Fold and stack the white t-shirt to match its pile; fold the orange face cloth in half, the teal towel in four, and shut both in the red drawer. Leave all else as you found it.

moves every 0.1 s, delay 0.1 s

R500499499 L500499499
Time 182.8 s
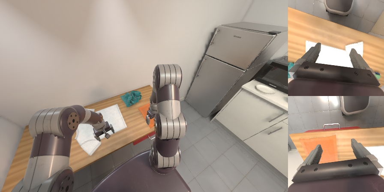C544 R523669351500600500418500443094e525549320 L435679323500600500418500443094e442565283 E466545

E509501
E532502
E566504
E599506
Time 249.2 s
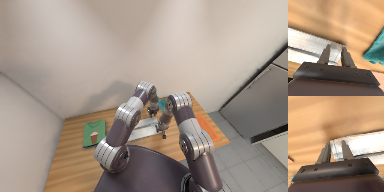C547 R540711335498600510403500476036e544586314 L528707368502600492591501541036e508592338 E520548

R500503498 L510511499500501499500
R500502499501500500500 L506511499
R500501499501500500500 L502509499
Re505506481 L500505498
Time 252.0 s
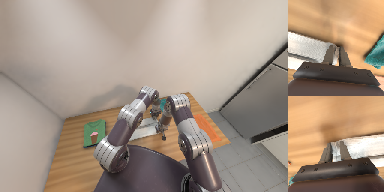C547 R539715336497599512403500475022e543589316 L531715368502600492592501540021e510599339 E520548

R498502498 L497502498
R498502498500500500495 L498503498500500500496
L497503498
R498502498500500500494 L497502498500500499494
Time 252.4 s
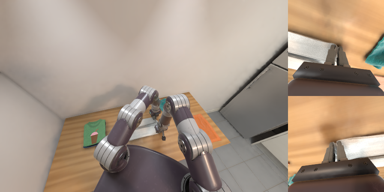C547 R538715335497599512403500474012e543589316 L530715368502600492592501540013e510599339 E520548

R498502498499500500494 L497502498500500500494
R497502498 L497503499500500500500
hold
L498502498
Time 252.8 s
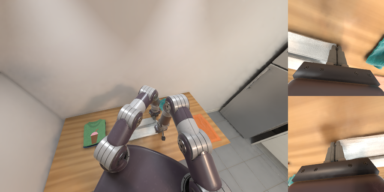C547 R537715335497599512403500475006e542589315 L529715367502600492592501540007e509599339 E520548

hold
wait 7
L499501498
R498497498 L497497498
R495491497 L495491498
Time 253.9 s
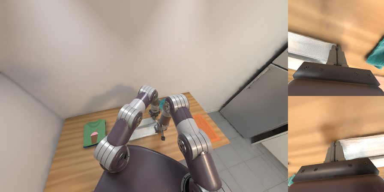C547 R537714335497599512403500475006e542589315 L529714367502600492592501540006e509598339 E520548

R493484497 L493483498
R492478497500500500490 L492477497
R491476496 L491476496
R489477495 L489477495
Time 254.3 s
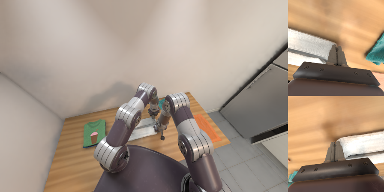C547 R534707334497599512403500475005e540581311 L526707366503600492592501540006e507590337 E520548

R487479495 L487478495
R485480495 L485480496
R482482495 L483482495
R481483494501500499500 L482483494
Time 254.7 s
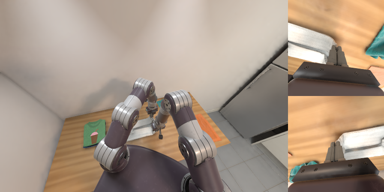C547 R529698332496599511403499475005e537574306 L520699364503600492592501540006e502581336 E520548

R481484493 L482483494
R481485492 L482484494
R484488494 L484487494
R489492495 L488490496
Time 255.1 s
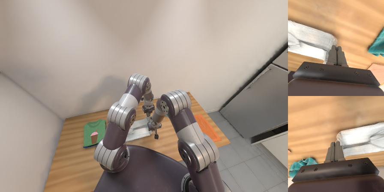C547 R521692330497599512403500475005e532569301 L513692362503600492592501540006e497574334 E520548

R494495497 L494494498
R499498498
hold
hold
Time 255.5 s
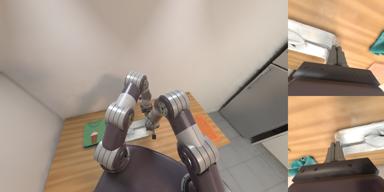C547 R519690329497599512403500475005e531568300 L510690362502600492592501540006e496573334 E520548

hold
hold
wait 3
B498502500
B493509500
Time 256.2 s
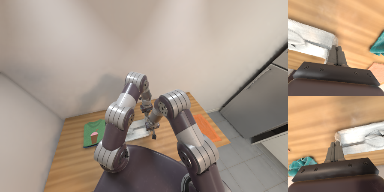C547 R519690329497599512403500475005e531568300 L510690361502600492592501540006e496573333 E520548

R500499498 B486520500
B478531501
B472539501
B467546501
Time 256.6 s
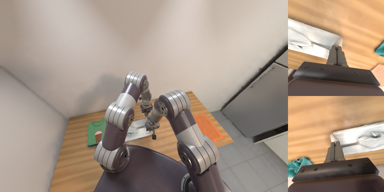C547 R518690329497599512403500475005e530568299 L509690361502600492592501540006e495572333 E520548

B464551502
B462553502
B462552502
B463550501
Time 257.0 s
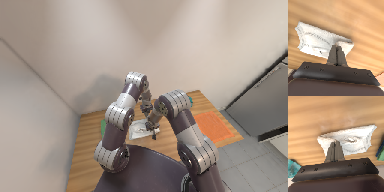C547 R519690329497599512403500475005e532568300 L510690361502600492592501540006e496573333 E520548

B467546501
B472540501
B478531501
B485521501
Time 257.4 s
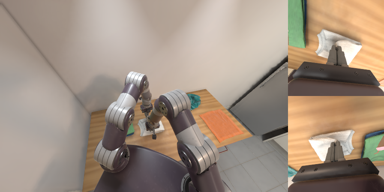C547 R520690329497599512403501475005e535568301 L511690362503600492592501540006e499573334 E520548

B492510500
hold
hold
hold
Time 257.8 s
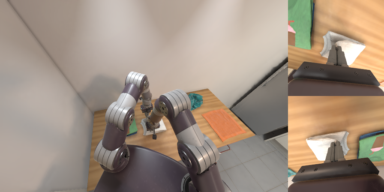C547 R519690329497599512403500475005e532568300 L511690362502600492592501540006e496573334 E520548

hold
hold
hold
hold
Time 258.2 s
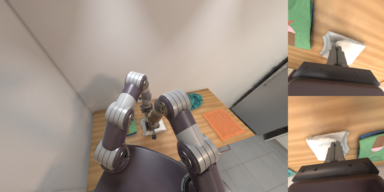C547 R519690329497599512403500475005e532568300 L510690361502600492592501540006e496573334 E520548

hold
hold
hold
hold
hold
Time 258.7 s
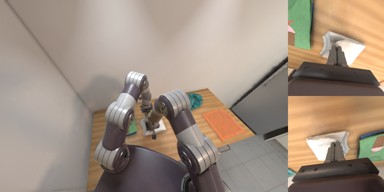C547 R519690329497599512403500475005e531568300 L510690361502600492592501540006e496573333 E520548

hold
hold
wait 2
R499502499500500499500 L499501499500499499500
R497506499501500497500 L497504499501498498500
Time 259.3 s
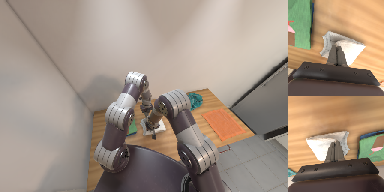C547 R519691329497599512403501475005e531569300 L510690362503600492591501541006e496573334 E520548

R495510499501501496500 L496508499501496496500
R494511499502501495500 L495510499501495495500
R494512500502501495500 L495510499501495494500
R494513500502501495500 L495510499501495494500
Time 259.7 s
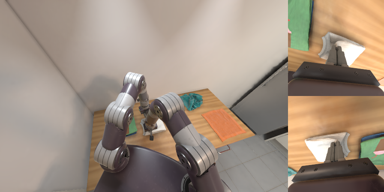C547 R516696329505599514403509476005e526574299 L508695362511599494588493547006e493575336 E520548

R495514499501501495500 L496510500501495495500
R496514499501500496500 L496511500501495495500
R497514500501500496500 L496513500502497495500
R498514499501500496500 L496516500502499495500
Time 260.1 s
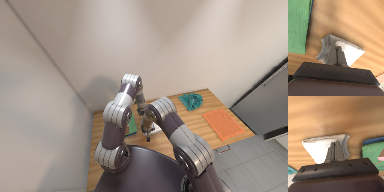C547 R514703330512598515404515477005e522581300 L506701362519598496585486551006e489580338 E520548

R498514500502500497500 L497518500502499494500
R498514499502500497500 L497518500502499494500
R499511499501500497500 L498515498502500495500
R500508499501500498500e497507502 L498511497501500497500e491523482
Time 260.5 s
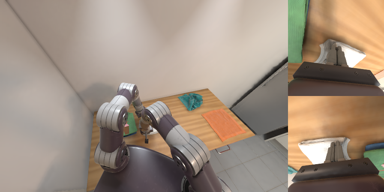C547 R514708330516597517405520478005e518587300 L505708363526597498583479551006e484591331 E520548

R500505499e498504502 L500506498e496513490
hold
hold
hold
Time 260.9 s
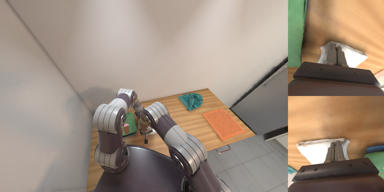C547 R513709330516597518405520478005e518587300 L505709362527596499583478551006e482593328 E520548

hold
L500499499
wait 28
R500499499500500501510 L500499499500500501505
R499499499499500502516 L499499499500500502514
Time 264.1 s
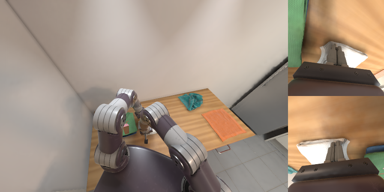C547 R513709330516597518405520478014e518587300 L504709362526596499583478551011e483593328 E520548

R499498498499500503500 L498498498499500504500
R498498498499500503507 L498498498499500505508
R498498498499500503500 L498498498499500504500
R498499498499500503500 L498499497499500504500
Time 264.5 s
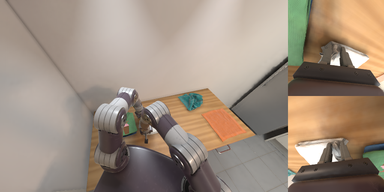C547 R512708329511598516404515477028e519586301 L503708362520598497584484552028e484592329 E520548

R496499498499500503500 L496499498499500503500
R493499497499500503500 L494499497499500503500
R489499496499500504500 L490499496499499505500
R486500494499500505500 L487499496499499506500
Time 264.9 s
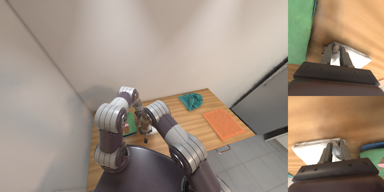C547 R509708329507599514403510477028e518586301 L501708361516599496584489552028e484591330 E520548

R486498494499500506500 L486498495498499506500
R487496495499499505500 L487497495498498506500
R491491496499499504500 L490492496499499505500
R496487496499500503500 L493487497499500504500
